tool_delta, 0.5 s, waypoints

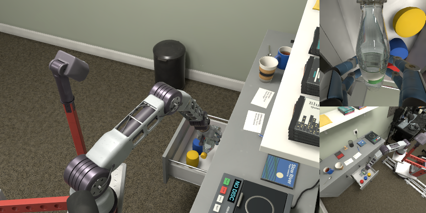R 225 1553 1354, 33 91 27, -89 21 40, 53, tips 18 -33 146, 18 36 146, -18 36 146, -18 -33 146. Camera 1724, -2 69 72, 100 3 0

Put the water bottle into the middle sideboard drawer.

R510494521501500500485t500515496i500477495m500477495r500522494
